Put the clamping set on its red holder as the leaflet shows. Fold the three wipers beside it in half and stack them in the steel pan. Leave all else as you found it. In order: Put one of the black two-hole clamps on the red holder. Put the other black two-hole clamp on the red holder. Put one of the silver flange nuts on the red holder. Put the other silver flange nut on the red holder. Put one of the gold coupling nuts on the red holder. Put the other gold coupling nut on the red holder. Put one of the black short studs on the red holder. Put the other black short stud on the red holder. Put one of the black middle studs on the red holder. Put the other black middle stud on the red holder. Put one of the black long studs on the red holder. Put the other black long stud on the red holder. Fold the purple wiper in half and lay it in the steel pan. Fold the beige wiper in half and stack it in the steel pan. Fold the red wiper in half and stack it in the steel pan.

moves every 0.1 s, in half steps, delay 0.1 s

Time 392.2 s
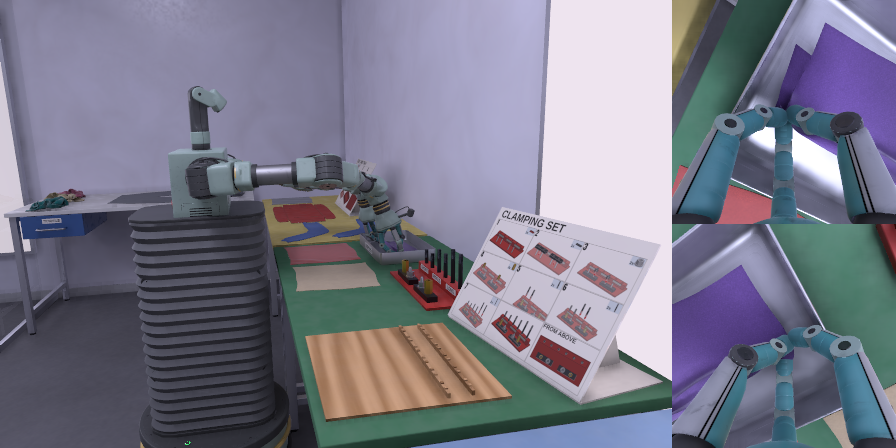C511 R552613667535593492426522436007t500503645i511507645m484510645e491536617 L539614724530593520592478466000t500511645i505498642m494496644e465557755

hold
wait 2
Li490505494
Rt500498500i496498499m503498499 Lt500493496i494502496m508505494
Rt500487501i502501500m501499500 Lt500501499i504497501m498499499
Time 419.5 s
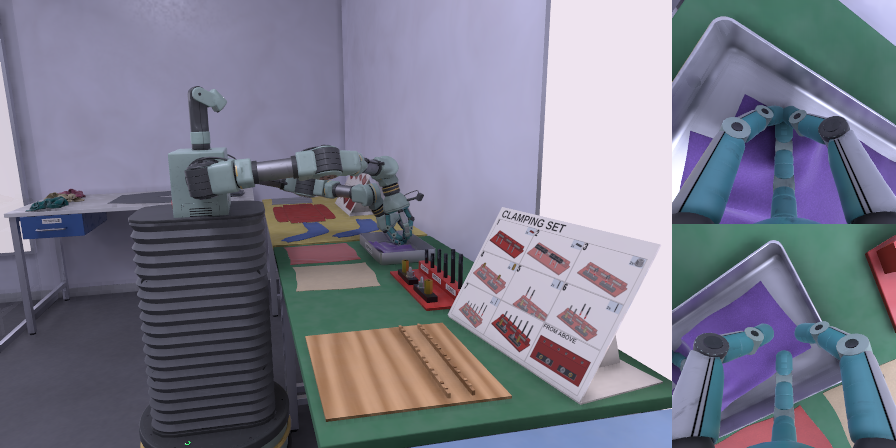C511 R557599670528596493425517436024t500480647i518510647m483510647e490530626 L561616718554581520582454465000t500506647i505496648m494496646e468562741

L483498502
L483496502
L483496502
L481496501
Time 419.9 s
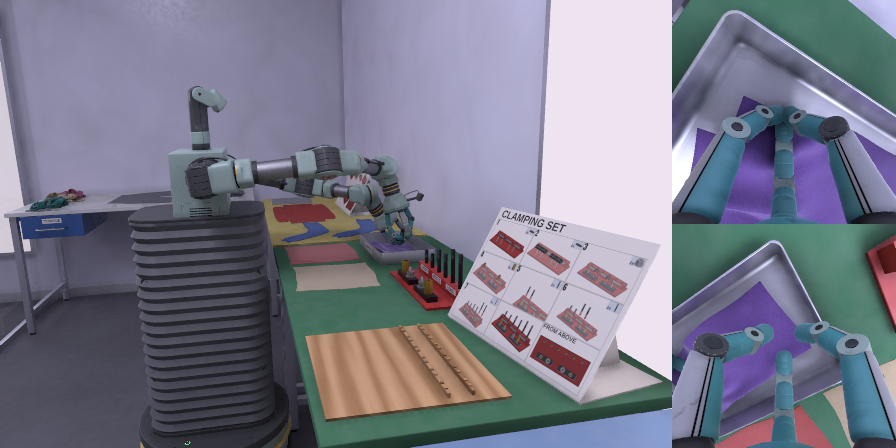C511 R557599670528596493425517436024t500480647i518510647m483510647e490530626 L559616719554581520582454464000t500506647i505496648m494496646e467562744

L481498501
L483498502
L484498501
L486496502
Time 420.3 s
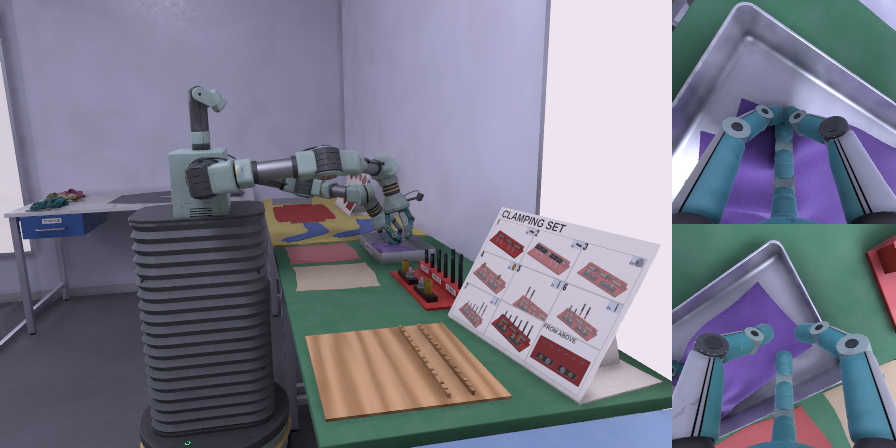C511 R557599670528596493425517436024t500480647i518510647m483510647e490530626 L556616719554581520582454465000t500506647i505496648m494496646e466563747

L487496500
L488496501
hold
L495498502
